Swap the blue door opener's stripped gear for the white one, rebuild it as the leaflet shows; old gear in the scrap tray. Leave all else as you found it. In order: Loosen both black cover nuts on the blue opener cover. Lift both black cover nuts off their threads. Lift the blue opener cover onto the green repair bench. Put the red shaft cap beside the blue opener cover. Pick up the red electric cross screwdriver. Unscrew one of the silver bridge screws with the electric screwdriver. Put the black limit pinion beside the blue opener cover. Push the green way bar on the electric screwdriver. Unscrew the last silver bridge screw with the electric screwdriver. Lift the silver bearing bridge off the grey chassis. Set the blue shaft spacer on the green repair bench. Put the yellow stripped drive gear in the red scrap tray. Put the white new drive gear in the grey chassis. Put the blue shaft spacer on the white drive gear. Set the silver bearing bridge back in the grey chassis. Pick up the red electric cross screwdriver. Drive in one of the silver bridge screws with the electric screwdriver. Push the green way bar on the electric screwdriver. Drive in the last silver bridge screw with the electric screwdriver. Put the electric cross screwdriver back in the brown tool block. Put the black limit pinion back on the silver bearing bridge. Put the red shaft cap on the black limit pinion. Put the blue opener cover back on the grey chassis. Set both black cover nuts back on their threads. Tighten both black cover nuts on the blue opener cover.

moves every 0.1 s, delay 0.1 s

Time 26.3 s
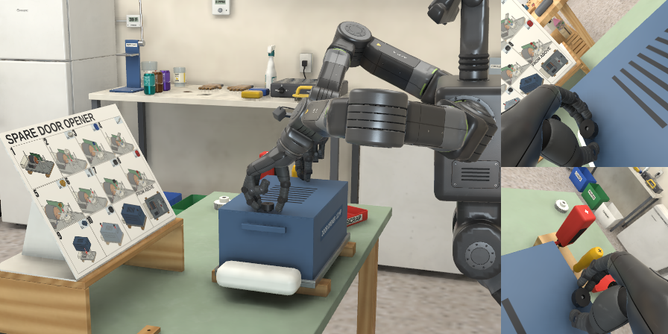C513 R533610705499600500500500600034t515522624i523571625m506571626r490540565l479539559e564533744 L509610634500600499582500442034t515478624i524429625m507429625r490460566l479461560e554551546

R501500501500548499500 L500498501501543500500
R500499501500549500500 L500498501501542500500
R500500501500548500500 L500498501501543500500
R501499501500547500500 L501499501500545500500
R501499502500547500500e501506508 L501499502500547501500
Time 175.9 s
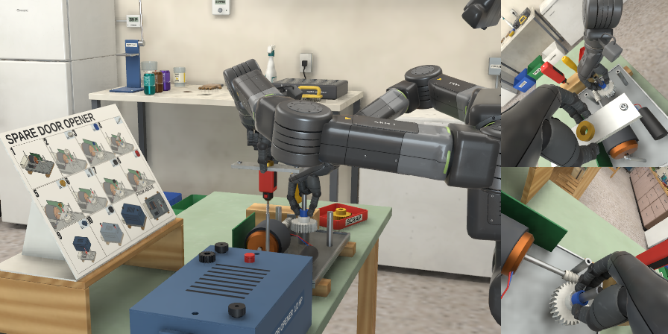C513 R532628687499600501413499549016t515530625i524561625m506560626r490543556l478541551e612557723 L509590645500600500467500406034t514478624i523429625m506429625r490457556l478458551e521556551

Rt500498499i500503500m500503500
R501498499t500495499i500505500m500508500r500499501l500499501
R501486499t500491500i500508500m500513500r500499502l501498503e501491499 Le500500501
R500470499t500498500i500503500m500509500r500498506l501498505
R500454499500501500500t500495500i500506500m500507500r500499504
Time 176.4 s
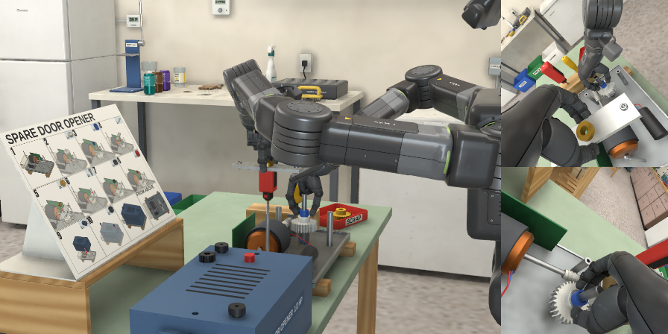C513 R532626687499600501413499549031t515523624i524568625m506570625r490542557l478540553e613554723 L509590645500600500467500406034t514478624i523429625m506429625r490457556l478458551e521556551

R499447501500503500500t500492500i500510500m500507500 L502499500
R495449513500511500500t500487500i500514500m500511500r500500502l500500502 L507502509
R489455528500521500500i500511500 L514506521
R484466541500531500500r500500502l500500502e487483491 L521511534
R482474547500536500500r500500502 L525514541
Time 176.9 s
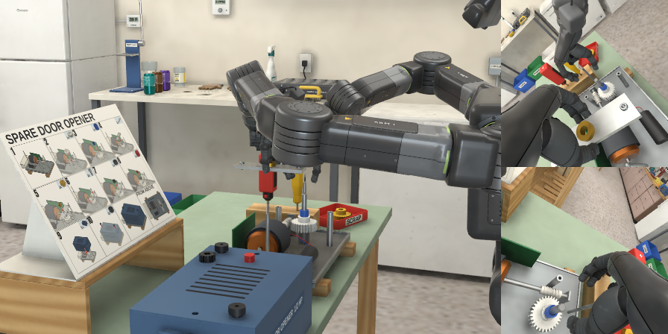C513 R529604694499600500424499565056t515511624i524582625m506583625r490541562l478539557e613545722 L512592650500600500467500406034t514478624i523429625m506429625r490457556l478458551e522557557

R481480550500539500500r500500502l501500502 L527515544e510503539
R481483551500540500500r500500502 L528515545e513504542
R480485552501540500500 L528514545e516504543
R480488552501540500500r500499501 L528515543e518506542
R481491549501538500500r500499501 L525517540e520508539
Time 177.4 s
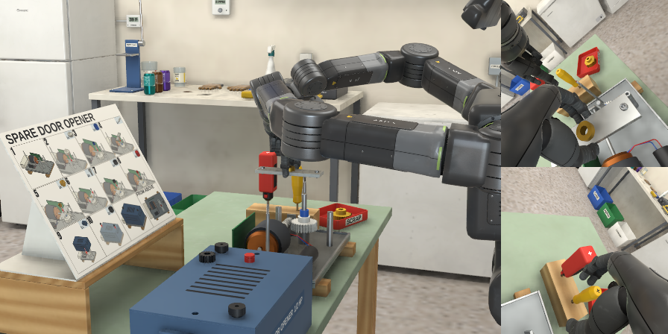C513 R519595719500600499479501598059t515510624i524583625m506583625r490541565l479539559e600542714 L524600673500600500467500406034t514478624i523429625m506429625r490457556l478458551e529559577

R483495545501535500500 L522520535e520511535
R485498539502530500500 L516523524
R488503532502525500500 L510525513
R493504519502516500500 L504518503
R497502507
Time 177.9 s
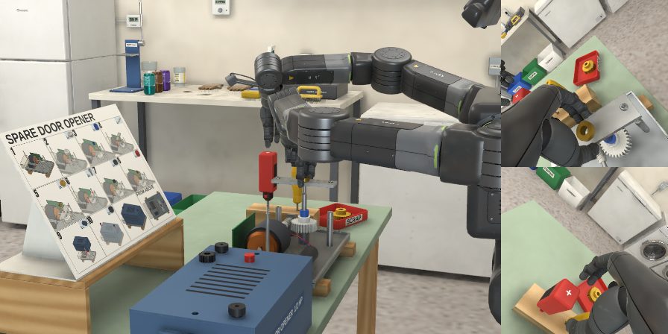C513 R511594738500600500530500595059t515510624i524583625m506583625r490540566l479539559e582546702 L532612686500600500467500406034t514478624i523429625m506429625r490457556l478458551e535565588

R500499501501502500500 L501500498
hold
R502499499
hold
hold
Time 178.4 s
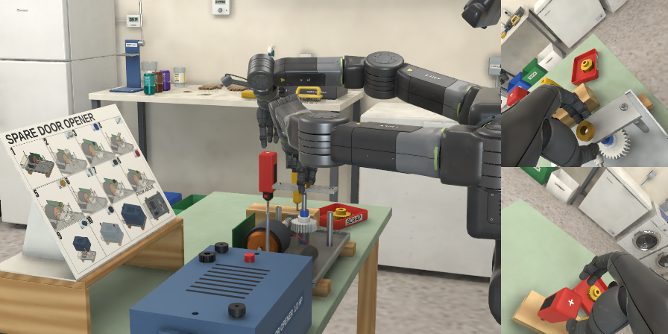C513 R511595740500600500534500594059t515510624i524583625m506583625r490540566l479539559e581547701 L532613686500600500467500406034t514478624i523429625m506429625r490457556l478458551e535566588

hold
R500513498 L501501498
R500528498 L501504498
R500542498 L501506499500499500500
R500543499 L500504499
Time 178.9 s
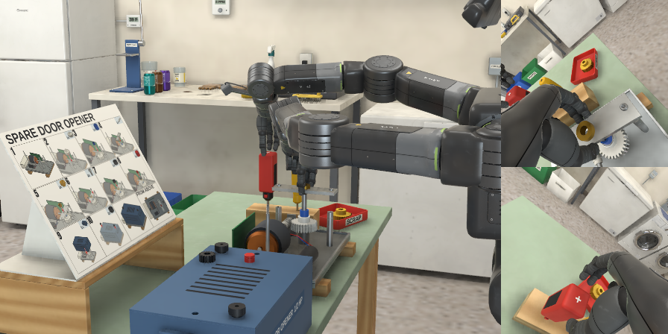C513 R511602739500600500534500594059t515510624i524583625m506583625r490540566l479539559e581549702 L532614686500600500467500406034t514478624i523429625m506429625r490457556l478458551e535566587

R500538498 L501503499
R501530498t500504500i500497500m500497500 L501503498
R501516498t500506500i500495500m500495500
Ri500495500
Rt500505500i500495500m500495500
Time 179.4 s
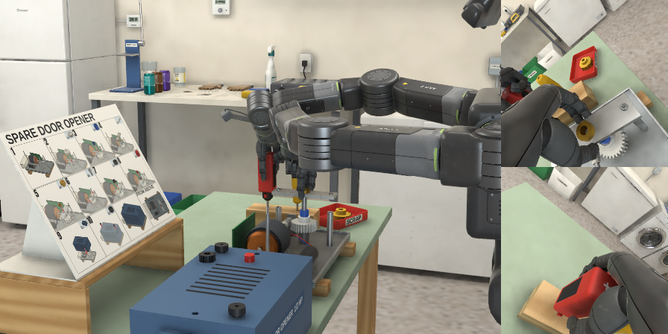C513 R510617740500600500534500594050t515515624i524579625m506579625r490540566l479539559e580557703 L532616686500600500468500405034t514478624i523429625m506429625r490457556l478458551e534568587

R501498498t500504500i500495500m500495500
Rt500504500i500495500m500495500
Rt500503500i500495500m500495500
Rt500503500i500495500m500495500
Rt500499500i499500500m500499500
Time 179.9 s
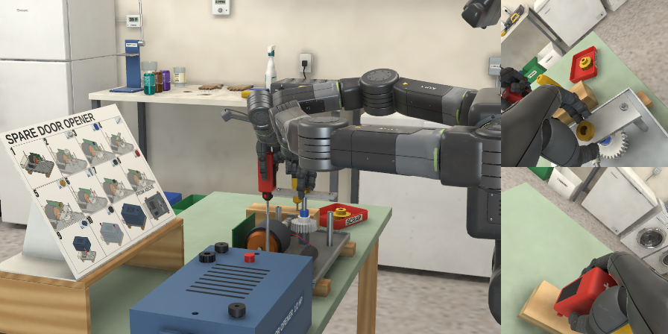C513 R510617740500600500534500594040t515518624i524573625m506573625r490540566l479539559e580557703 L532616686500600500468500405034t514478624i523429625m506429625r490457556l478458551e534568587

Rt501513498i499495499m500495498r500500499l500500499
Rt502527493i499489497m499489496r500500497l500500498
Rt503535489i499483496m499484495l501500497
Rm499484495r500500497
Rt503534488i498482495m500482494r500500497l501501497
hold
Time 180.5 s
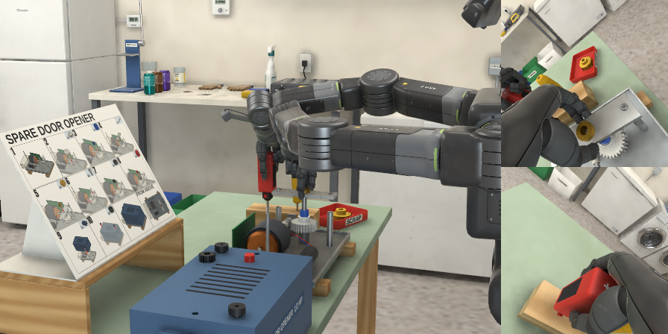C513 R510617739500600500534500594036t515521624i524572625m506572625r490540563l479539556e580557703 L532616686500600500468500405034t514478624i523429625m506429625r490457556l478458551e534568587

Rr500500497l500500498 Lt504466488
R501496499m499483494r500500497l500500498 L501500499
R501491498 L500502499
R501484498 L500504500
R501476498r500501498l500501498 L501506499
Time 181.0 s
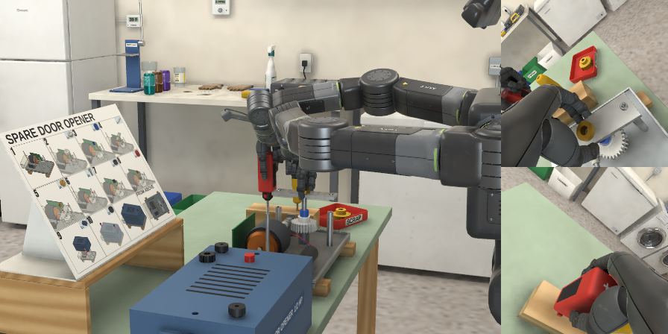C513 R510616739500600500534500594036t515521624i523572625m506572625r490540559l479540553e580556703 L532617686500600500468500405034t515478624i523429625m506429625r490457556l478458551e535568588

R501470498 L502507498
R501466498 L501508497
R501464498 L500507498
R501465498r500501499l500501499 L501507498
R501466499 L501507499
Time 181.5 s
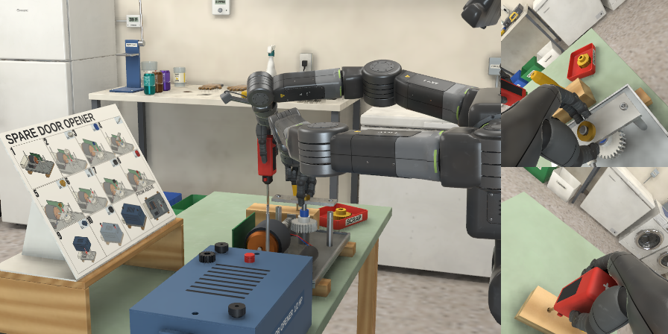C513 R510602739500600500534500594036t515521624i523572625m506572625r490541557l478541551e581550702 L532622686500600500468500405034t515478624i523429625m506429625r490457556l478458551e535571588

R501469499 L501506498
R502476498r499502499 L500505498
R502486498 L501504498
L501503499
hold
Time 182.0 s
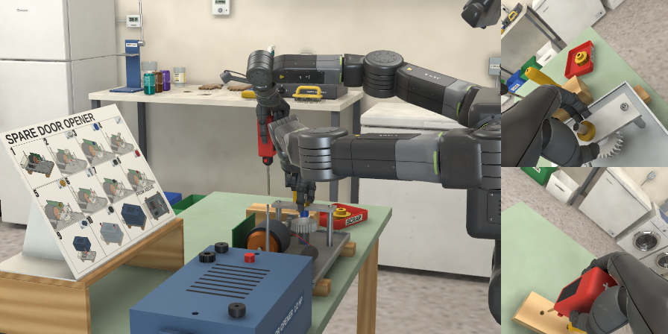C513 R510592739500600500534500594036t515521624i523572625m506572625r490543556l478542550e581546700 L532625686500600500468500405034t515478624i523429625m506429625r490457556l478458551e535573588

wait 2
L501499498t501482496i500509498m500509497
R501497498 Lt500501500i500501500m500501500
Li500499500m500499500
Lt500501500i499498500m500498500
Lt500501500i500498500m500498500
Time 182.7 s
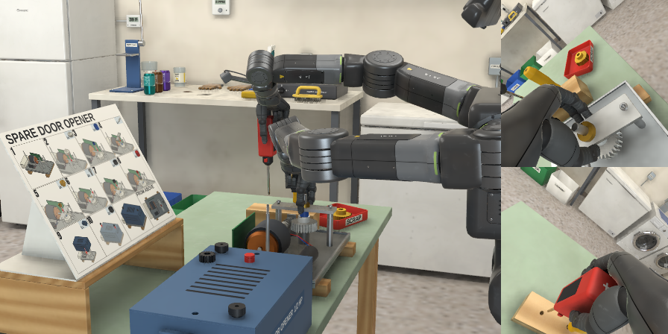C513 R510592739500600500534500594036t515521624i523572625m506572625r490543556l478542550e581546700 L532625687500600500468500405038t514481625i523428625m506428625r490457556l478458551e535573588

L501497498t500502500i500497500m500497500e500495502
L501485498t500508499i500492500m500492500r500500503l501502502
L500471497t500503500i500496500m500497500r500501504l500501502
L495458493t501506500i500492500m500493500r500503505l501502505
L490455487500499499500t501508500i501489500m500490500r500502505l500501503
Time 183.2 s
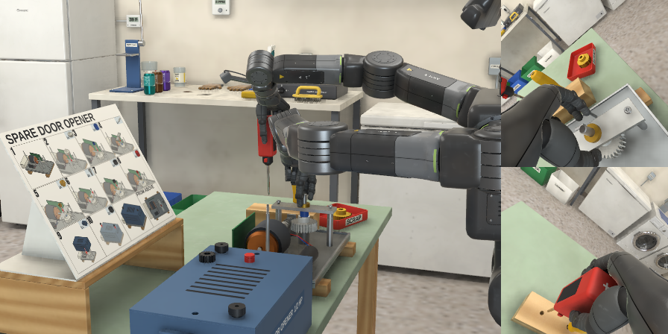C513 R510592739500600500534500594036t515521624i523572625m506572625r490543556l478542550e581546700 L531617686500600500468500405050t515487624i523421625m506421625r490459560l478459553e534567587

L485463482498494495500t500513500i501484500m500485500r500500504l501502504
L482474480497488489500t500513500i500487500m500486500r500499503l501502503
L482483482496483483500i500493500m500492500r500500502l501501503
R501497497500499500500 L483487483497479479500r500500502e493499487
R502493487500492501500 L484489484498477477500
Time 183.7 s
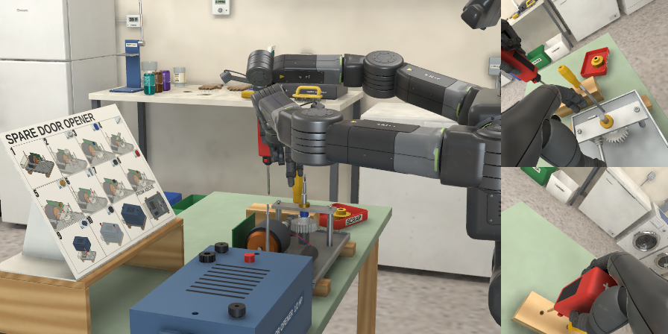C513 R510592739500600500534500594036t515521624i523572625m506572625r490543556l478542550e581546700 L524605679516599498484500401082t515502624i524404625m506405626r490460565l479462558e531563582

R504488475500483501500 L483489484499476477500l500499501
R506483462500473501500 L483488485501476476500
R507481455500468501500 L483486488503476477500
R507479451499464501500 L482485492505476477500
R507479449499463500500 L481485497507476477500
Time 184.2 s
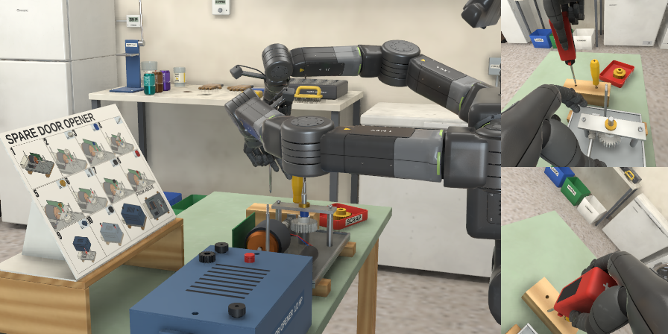C513 R513586723498600500491500600036t515521624i523572625m506572625r490543556l478542550e595539710 L516598673554583516529500404083t515502624i524404625m506405626r490459566l479461559e525567569

R507479449499462500500t502534489 L483486503509477478500e495512483
R507480449499462500500 L486488508511477479500e496513483
R506481450499463501500 L489489510513476480500e496515481
R506484453499466501500 L493491511514476481500e496515482
R505494462499473500500 L495493511515477483500e497513484
